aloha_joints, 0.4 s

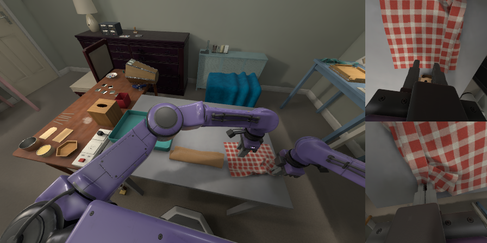R joints 136 74 28 118 -64 -82 -31, 421 -354 14, 0 0 -100, 100 3 0, 5. L joints 102 -21 70 54 -35 -95 11, 455 -183 71, -5 0 -100, -100 -5 5, 28. Torso joints 636. Base. Camera 127 18 590, 64 15 -75, 23 -97 0
[1.785, -0.360, 1.226, 0.942, -0.611, -1.650, 0.185, 0.30, 2.374, 1.291, 0.482, 2.064, -1.121, -1.431, -0.543, 0.06, 0.636, 0.000, 0.000, 0.000]

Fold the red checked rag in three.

[1.784, -0.361, 1.226, 0.940, -0.610, -1.651, 0.185, 0.30, 2.446, 1.404, 0.432, 2.145, -1.165, -1.517, -0.491, 0.08, 0.636, 0.000, 0.000, 0.000]
